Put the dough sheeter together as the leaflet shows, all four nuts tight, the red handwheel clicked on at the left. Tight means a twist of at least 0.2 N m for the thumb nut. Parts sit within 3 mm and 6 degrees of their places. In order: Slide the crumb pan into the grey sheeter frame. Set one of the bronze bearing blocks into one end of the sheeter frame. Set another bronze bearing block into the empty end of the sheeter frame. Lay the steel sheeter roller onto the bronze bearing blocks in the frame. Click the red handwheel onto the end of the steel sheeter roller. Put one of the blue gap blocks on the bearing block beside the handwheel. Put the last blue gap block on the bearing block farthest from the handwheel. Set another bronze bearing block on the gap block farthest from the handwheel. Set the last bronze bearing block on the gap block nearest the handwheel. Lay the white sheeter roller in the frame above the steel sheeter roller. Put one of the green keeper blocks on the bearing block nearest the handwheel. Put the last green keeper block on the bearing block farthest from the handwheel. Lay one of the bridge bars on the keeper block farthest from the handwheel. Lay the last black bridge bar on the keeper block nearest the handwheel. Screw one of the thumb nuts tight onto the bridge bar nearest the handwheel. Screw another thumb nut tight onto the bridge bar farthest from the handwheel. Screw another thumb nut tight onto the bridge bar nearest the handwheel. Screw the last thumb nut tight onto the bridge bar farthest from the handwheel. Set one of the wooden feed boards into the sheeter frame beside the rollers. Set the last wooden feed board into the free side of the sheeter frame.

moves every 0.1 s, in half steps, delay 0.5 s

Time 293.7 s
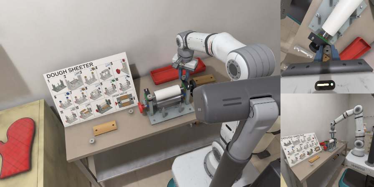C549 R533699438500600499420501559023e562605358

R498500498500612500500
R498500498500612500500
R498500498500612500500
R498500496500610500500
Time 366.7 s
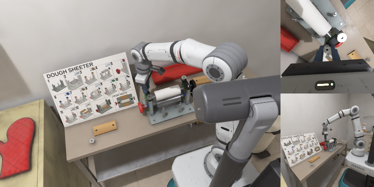C549 R486699424501600500460500408023e547608363

R500500498500498500513
hold
hold
hold
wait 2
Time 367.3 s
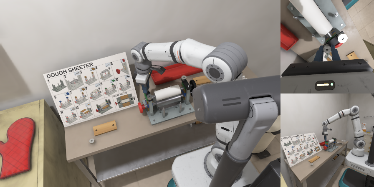C549 R486699424501600500470500405023e547608363

R500492500
R500468500
R492446495500498500500
R475438482500488500500
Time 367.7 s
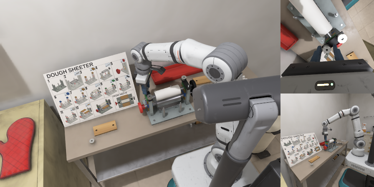C549 R486699424501600500471500404036e547608363

R456444470500476500500
R445462463500468500500
R439482461500464500506
R437496461500462500500
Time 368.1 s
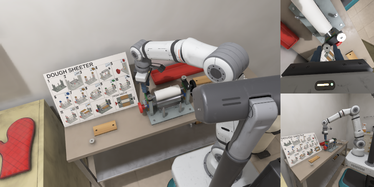C549 R486695424500600500471500404036e548607362

R437504459500462500500
R439510459500462500500
R439514459498462502500
R439516459498464502500
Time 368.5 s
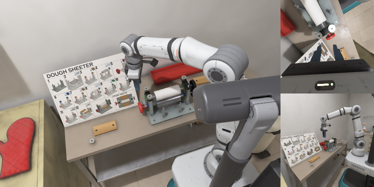C549 R474684416501600500493500400036e546607360

R439520461500464500500
R439524461500462500500
R441526461500462502500
R443526461500462502500
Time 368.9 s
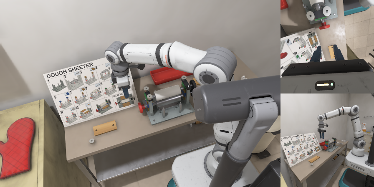C549 R462686408501600501519500402042e540609360

R443528461500464500500
R443534461500464500500
R445536463500462502500
R447536463498462502500
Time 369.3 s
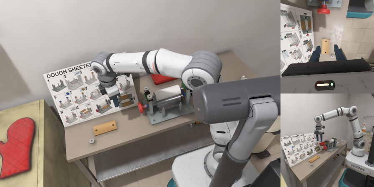C549 R449691399501600500546500411042e532612361

R447538465498462500500
R449544466500462500500
R451546466500464502500
R453550468500464502500
